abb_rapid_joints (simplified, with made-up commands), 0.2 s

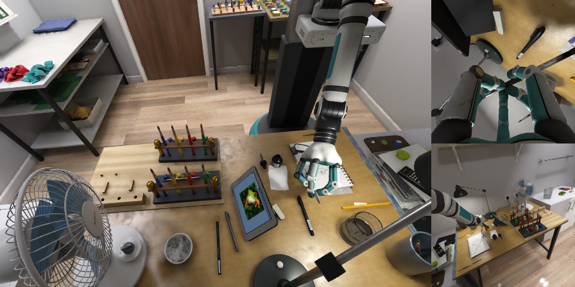R joints 16 59 82 1 -16 -83, 841 -229 114, 78 -23 -58, 36 93 11, 6, tips 0 -8 131, 23 -6 145, 6 11 134, -7 11 134, -23 -8 144. Torso joints 699. Base. Camera 1112 -471 668, -65 -7 -76, -2 100 -7
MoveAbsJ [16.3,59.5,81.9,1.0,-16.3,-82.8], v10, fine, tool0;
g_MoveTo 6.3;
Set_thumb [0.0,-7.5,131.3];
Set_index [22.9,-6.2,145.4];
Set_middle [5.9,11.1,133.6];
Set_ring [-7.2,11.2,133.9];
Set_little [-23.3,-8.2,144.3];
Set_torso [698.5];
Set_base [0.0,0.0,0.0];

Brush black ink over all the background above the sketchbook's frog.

MoveAbsJ [15.1,58.9,83.3,1.5,-17.1,-83.3], v100, fine, tool0;
g_MoveTo 0.0;
Set_thumb [0.0,-6.4,130.8];
Set_index [24.0,0.2,146.4];
Set_middle [4.3,5.9,130.7];
Set_ring [-4.4,6.5,130.1];
Set_little [-23.7,-1.3,145.2];
Set_base [0.0,-0.1,0.0];
